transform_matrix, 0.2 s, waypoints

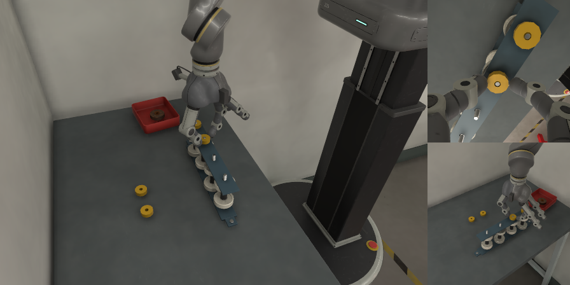R 505 30 122, 0 0 -100, -90 -44 0, 28, tips 0 -27 176, 30 125 157, 0 24 178, -30 125 157. Base. Camera 725 641 629, -29 -72 -63, -94 35 2
matrix: 0.437 -0.899 0.004 0.505 -0.899 -0.437 -0.001 0.030 0.003 -0.003 -1.000 0.122; gripper: 0.028; thumb: 0.000 -0.027 0.176; index: 0.030 0.125 0.157; middle: 0.000 0.024 0.178; ring: -0.030 0.125 0.157
base: 0.000 0.000 0.000

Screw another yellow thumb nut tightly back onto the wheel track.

matrix: 0.437 -0.900 0.003 0.505 -0.900 -0.437 -0.001 0.030 0.003 -0.002 -1.000 0.122; gripper: 0.023; thumb: 0.000 -0.024 0.175; index: 0.030 0.124 0.157; middle: 0.000 0.020 0.177; ring: -0.030 0.124 0.158
